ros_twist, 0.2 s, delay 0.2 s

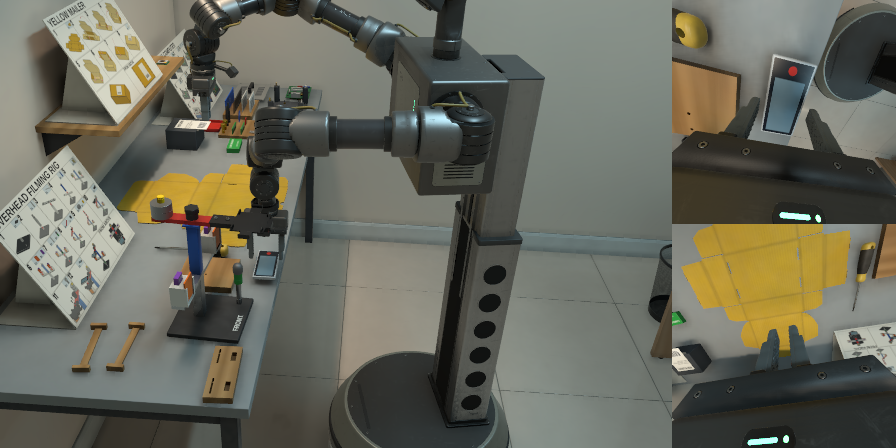R 619 -341 298, 0 0 -100, 13 99 0, 15. L 471 12 53, 0 0 -100, -99 17 0, 66. Base. Camera 519 1489 1002, -13 -85 -50, -99 13 4

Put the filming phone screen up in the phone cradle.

right_twist: {linear: {x: 0.000, y: 0.000, z: 0.000}, angular: {x: 0.00, y: 0.00, z: 0.00}}
right_gripper: {position: 0.015}
left_twist: {linear: {x: -0.006, y: 0.001, z: -0.050}, angular: {x: 0.00, y: 0.00, z: 0.00}}
left_gripper: {position: 0.066}
cmd_vel: {linear: {x: 0.000, y: 0.000}, angular: {z: 0.00}}
